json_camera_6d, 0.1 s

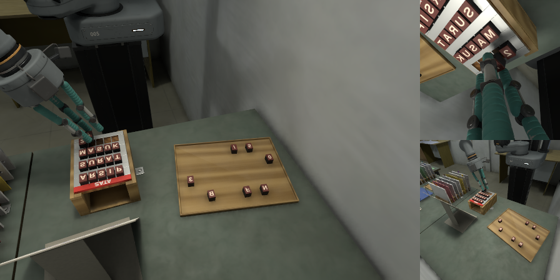R -289 -23 616, 33 57 75, -89 45 4, 26. Camera 562, 5 -70 -71
{"arm": {"position": [-0.289, -0.023, 0.616], "rotation": [0.313, 0.685, -0.658, -0.892, 0.450, 0.044], "gripper": 0.026}}

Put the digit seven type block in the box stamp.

{"arm": {"position": [-0.289, -0.019, 0.620], "rotation": [0.313, 0.685, -0.658, -0.892, 0.450, 0.044], "gripper": 0.022}}
